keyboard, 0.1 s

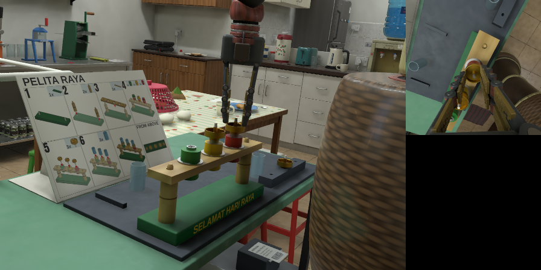R 93 190 951, 0 100 0, 99 0 -13, 30. Camera 410, 2 25 97, 100 -9 0

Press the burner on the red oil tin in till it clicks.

> d1 r3
